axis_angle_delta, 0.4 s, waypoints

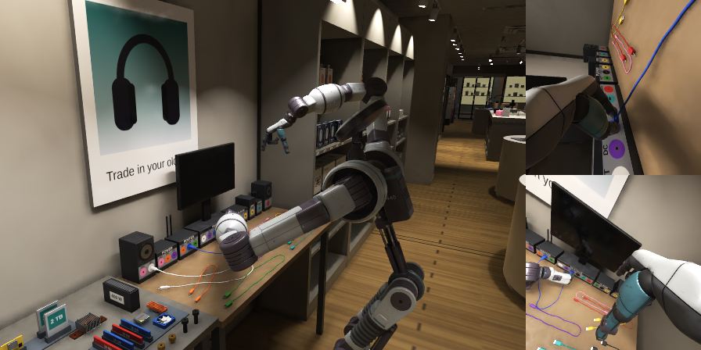R 584 -141 508, 0 0 -100, 100 0 0, 85, tips 21 -14 152, 22 129 153, 8 55 93. L 807 47 59, 77 -3 -64, -7 99 -12, 2, tips 18 -41 153, 24 -72 156, 9 -56 78. Base. Camera -321 1540 835, 49 -84 -24, -86 -50 1

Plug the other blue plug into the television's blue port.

right position: 0.0 0.0 0.0; gripper: 8.6; thumb: 0.0 0.0 0.0; index: 0.0 0.0 0.0; middle: 0.0 0.0 0.0
left position: 0.2 0.0 0.0; gripper: 0.0; thumb: 0.3 -1.2 -0.3; index: 0.2 1.1 -0.3; middle: 0.0 0.0 0.0
base: 0.0 0.0 0.0
